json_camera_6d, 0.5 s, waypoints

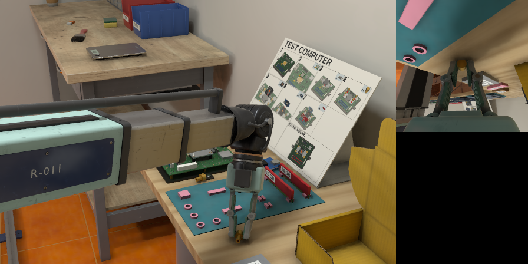R 87 203 1016, -11 99 -5, 97 10 -24, 17. Base. Camera 628, -1 -91 -42
{"arm": {"position": [0.087, 0.203, 1.016], "rotation": [0.233, 0.071, 0.970, 0.966, 0.098, -0.240], "gripper": 0.017}, "base": [0.000, 0.000, 0.000]}

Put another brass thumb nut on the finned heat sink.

{"arm": {"position": [0.085, 0.181, 1.020], "rotation": [0.221, 0.003, 0.975, 0.968, 0.119, -0.220], "gripper": 0.000}, "base": [0.000, 0.000, 0.001]}
